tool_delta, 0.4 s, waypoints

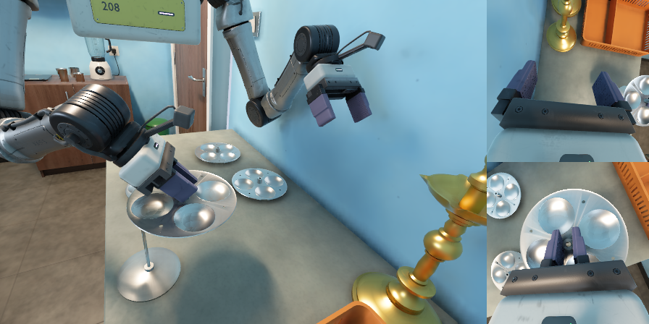R -82 243 335, 69 71 13, 18 0 -98, 17. L 215 122 450, 33 70 -64, -89 0 -46, 94. Camera 448, 4 48 88, 100 -9 0

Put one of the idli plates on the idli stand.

R444512455503501498483 L500500500
